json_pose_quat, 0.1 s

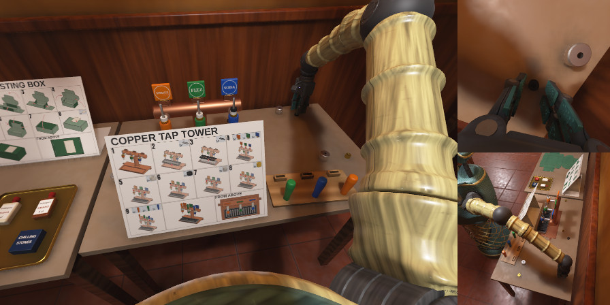R 813 -715 762, 0 0 -100, 100 -7 0, 37. Base. Camera 126 -34 1321, 66 -29 -69, -40 -92 0
{"arm": {"position": [0.813, -0.715, 0.762], "rotation": [0.001, 0.730, 0.684, 0.000], "gripper": 0.037}, "base": [0.000, 0.000, 0.000]}

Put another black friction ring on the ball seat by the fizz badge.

{"arm": {"position": [0.814, -0.715, 0.758], "rotation": [0.001, 0.729, 0.685, 0.000]}}
